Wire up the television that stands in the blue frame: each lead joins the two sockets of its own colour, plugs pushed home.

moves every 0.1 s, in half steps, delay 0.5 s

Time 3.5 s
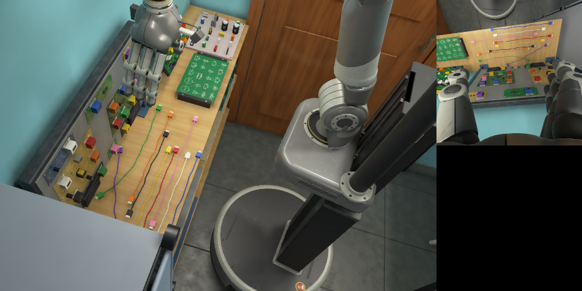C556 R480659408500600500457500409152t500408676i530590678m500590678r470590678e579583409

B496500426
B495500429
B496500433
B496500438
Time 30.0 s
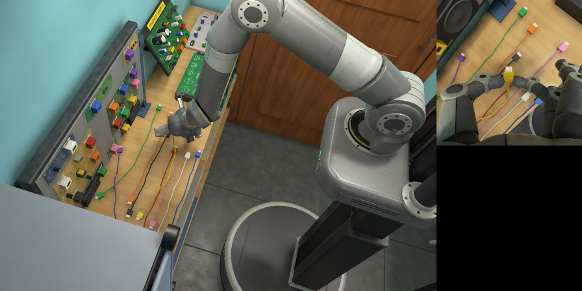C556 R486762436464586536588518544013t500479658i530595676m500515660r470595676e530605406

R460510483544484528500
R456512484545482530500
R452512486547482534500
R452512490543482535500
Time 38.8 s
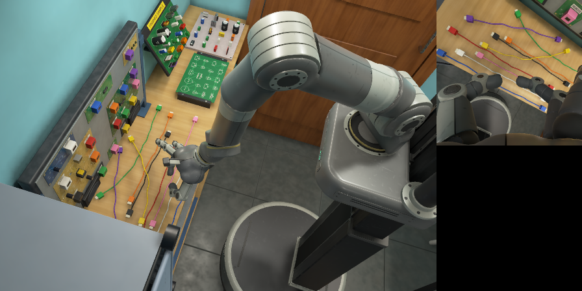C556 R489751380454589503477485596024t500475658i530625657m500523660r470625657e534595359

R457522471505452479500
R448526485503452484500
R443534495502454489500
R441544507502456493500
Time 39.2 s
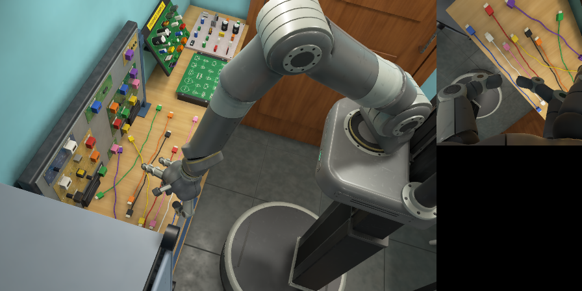C556 R491751364477597500443487581024t500475658i530625657m500523660r470625657e537589363

R445552512502456495500
R450558516503460497500
R463558516504468499500
R477548508504478501500
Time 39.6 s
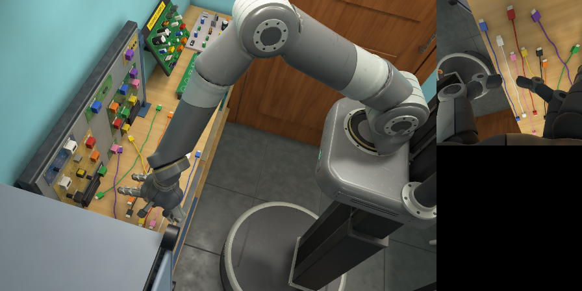C556 R481756359492600499416494554024t500475658i530625657m500523660r470625657e529599382

R489532504503488501500
R496514501
hold
hold
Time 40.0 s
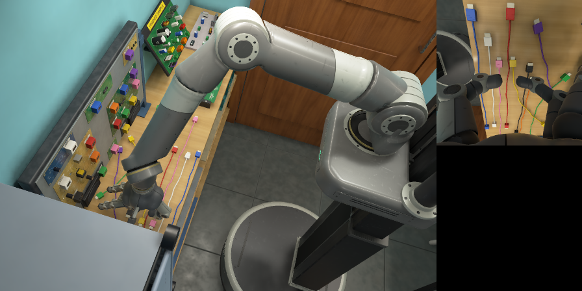C556 R469768362497600499403497525024t500475658i530625657m500523660r470625657e522616391

hold
R497512486
R497524474e494526483
R496532465e492536477
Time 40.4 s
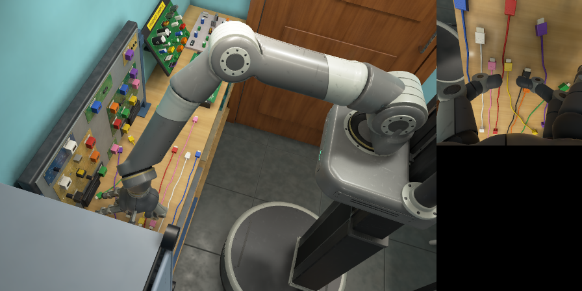C556 R467774363497600500401497517024t500475658i530625657m500523660r470625657e520625391

R494534466501502502500e493536475
R499532479e494530479
R501526496
R502516510
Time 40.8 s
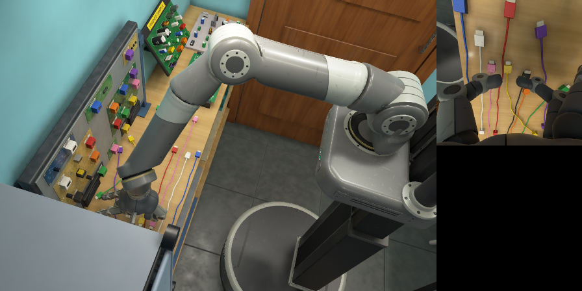C556 R467775362497600500401497517024t500475658i530625657m500523660r470625657e520626389

R503508520
R505502526
R505500526t500499500
R504500524
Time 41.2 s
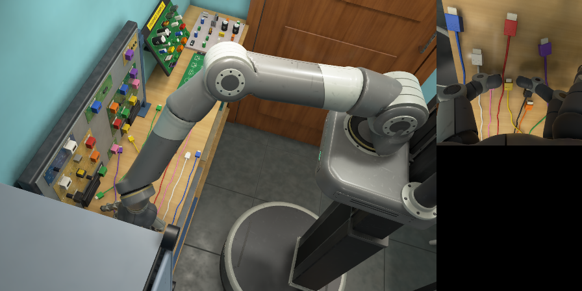C556 R466783355497600501402497518024t500475658i530625657m500523660r470625657e518633385

R503500520
R502500512
hold
hold
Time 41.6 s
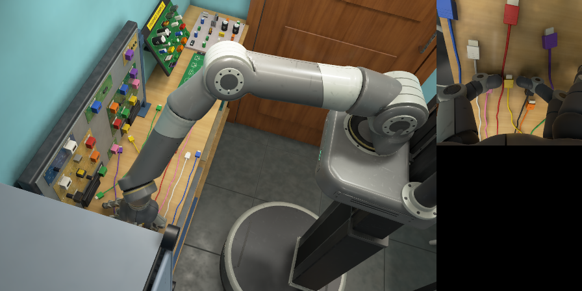C556 R467785359496600501402496518024t500475658i530625657m500523660r470625657e518634386

Rt500504500m500496500
Rt500505500m500495500
hold
Rt500504500m500495500
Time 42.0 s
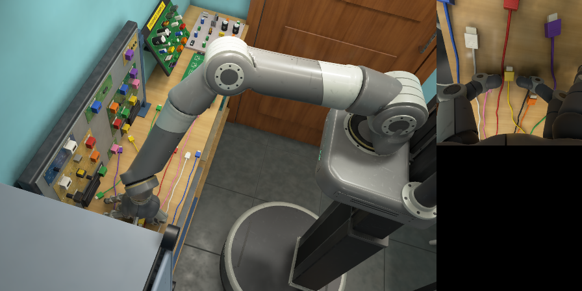C556 R467785363496600501402496518024t500475658i530625657m500523660r470625657e518634389

Rm500495500
Rt500503500m500495500
Rt500499500i500499500m500499499
Rt500501498i500496504m500496497r500497503
R500500500i500493506r500493506
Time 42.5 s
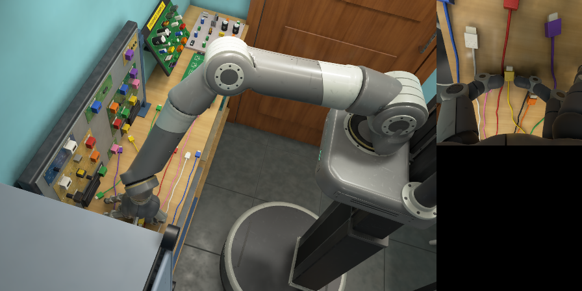C556 R467785363496600501402496518016t500479657i530625657m500518660r470625657e518634389

R497494499t500503499i500492506m500495498r500492507
R493488498t500503499i500492506r500493506
R484490497i500497502r500494504
R477496496t500504499i500499500m500496499r500495504
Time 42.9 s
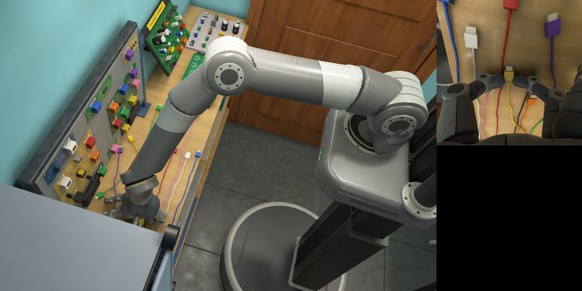C556 R467785363496600501402496518013t500480658i530624658m500516660r470625657e518634389

R483504495i500501500m500495498r500495504
R488510496i500501500r500492505
Rt500504498i500501499r500495503
Rm500494498r500496502
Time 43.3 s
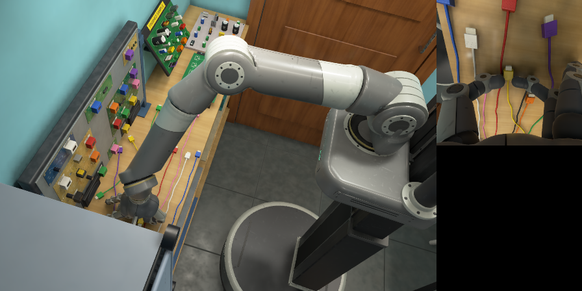C556 R467783363496600501402496518011t500480657i530612667m500514659r470617663e518633389

Ri500499501r500495503
Rr500493504
Rt500503498i500502499m500496498r500495503
Rt500501499i500499500m500498499r500501499
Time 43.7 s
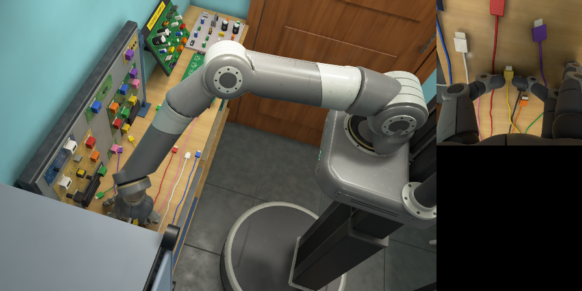C556 R463784362496600501402496518011t500481658i530610669m500515660r470608670e518636389

Rt500499500i500498501m500501500r500504497
Rt500498500m500502500
Rt500496500m500504500
Rt500495500m500505500
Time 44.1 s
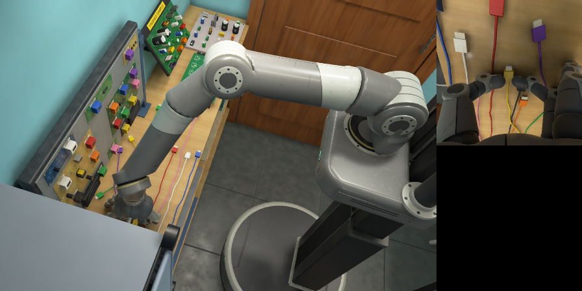C556 R463784362496600501402496518011t500481658i530607671m500515660r470603673e518636389

Ri500511493m500507500r500509494
Rt500497500i500520485r500512492
Ri500518486r500515490
Ri500515488r500510492
